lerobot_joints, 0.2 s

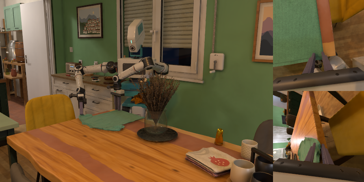R joints 35 85 -68 113 -142 7 -54, 506 -329 775, 74 37 -56, -50 -25 -83, 25. L joints 105 -11 -113 99 -77 63 -107, 294 -102 783, 0 0 -100, -52 -85 0, 27. Torso joints 278. Base. Camera 2194 561 1342, -95 -25 -20, -25 97 0
{"right_j1.pos": 35.0, "right_j2.pos": 84.6, "right_j3.pos": -68.1, "right_j4.pos": 112.7, "right_j5.pos": -142.4, "right_j6.pos": 7.4, "right_j7.pos": -53.6, "right_grip.pos": 19, "left_j1.pos": 105.4, "left_j2.pos": -11.1, "left_j3.pos": -112.7, "left_j4.pos": 99.2, "left_j5.pos": -77.5, "left_j6.pos": 62.9, "left_j7.pos": -107.2, "left_grip.pos": 21, "t1.pos": 278.0, "forward.pos": 0.0, "left.pos": 0.0, "turn_left.pos": 0.0}

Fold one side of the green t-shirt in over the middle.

{"right_j1.pos": 33.5, "right_j2.pos": 84.7, "right_j3.pos": -66.9, "right_j4.pos": 113.0, "right_j5.pos": -144.6, "right_j6.pos": 7.2, "right_j7.pos": -51.6, "right_grip.pos": 8, "left_j1.pos": 105.4, "left_j2.pos": -11.1, "left_j3.pos": -112.7, "left_j4.pos": 99.2, "left_j5.pos": -77.5, "left_j6.pos": 62.9, "left_j7.pos": -107.2, "left_grip.pos": 21, "t1.pos": 278.0, "forward.pos": 0.0, "left.pos": 0.0, "turn_left.pos": 0.0}
